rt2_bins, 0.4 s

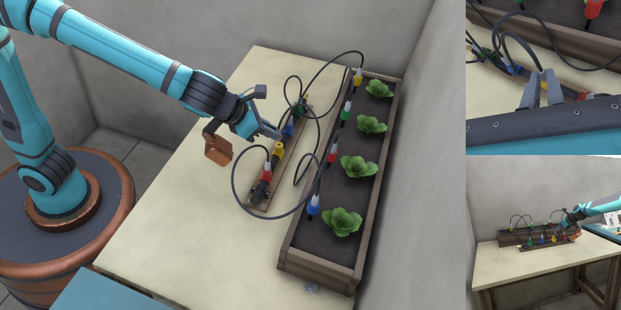R 792 29 120, 69 32 -65, 43 -90 1, 12. Camera 843 -642 762, -15 66 -74, 97 23 0

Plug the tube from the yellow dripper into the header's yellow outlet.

0 130 129 127 130 125 128 255
